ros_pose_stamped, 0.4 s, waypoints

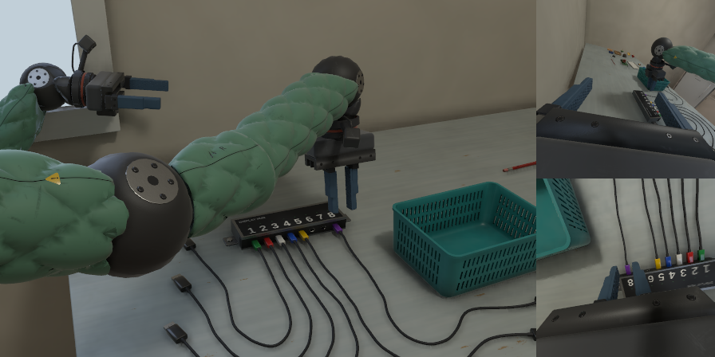R 1011 9 871, -4 -24 -97, -99 16 0, 24. L 804 325 1006, 88 -46 -7, -46 -89 7, 110. Camera 478 -663 1377, 44 76 -47, 87 -49 1
right_pose: {position: {x: 1.0115, y: 0.0087, z: 0.8709}, orientation: {x: 0.644, y: -0.755, z: 0.081, w: 0.093}}
right_gripper: {position: 0.0239}
left_pose: {position: {x: 0.8042, y: 0.3248, z: 1.0059}, orientation: {x: 0.717, y: -0.148, z: 0.655, w: 0.186}}
left_gripper: {position: 0.1100}

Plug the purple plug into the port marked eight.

right_pose: {position: {x: 1.0075, y: -0.0147, z: 0.9249}, orientation: {x: 0.643, y: -0.756, z: 0.080, w: 0.094}}
left_pose: {position: {x: 0.8041, y: 0.3247, z: 1.0059}, orientation: {x: 0.717, y: -0.148, z: 0.656, w: 0.186}}
